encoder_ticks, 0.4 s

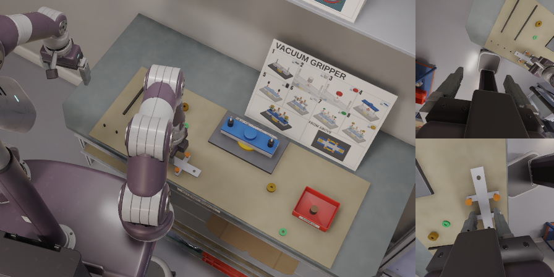R joints -6 39 50 85 0 5 110, 379 -157 63, 0 0 -100, -97 26 0, 40. L joints -8 1 28 102 0 49 7, 396 143 370, 0 0 -100, 0 -100 0, 94. Torso joints 920. Base. Camera -349 -407 1627, 46 9 -88, 25 -97 3
1984,2493,2621,3016,2052,2110,3304,40,1961,2055,2369,3208,2051,2604,2133,94,920,0,0,2048

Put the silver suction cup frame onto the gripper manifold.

1985,2538,2623,2983,2054,2097,3301,40,1961,2056,2369,3207,2051,2604,2133,94,920,0,0,2048
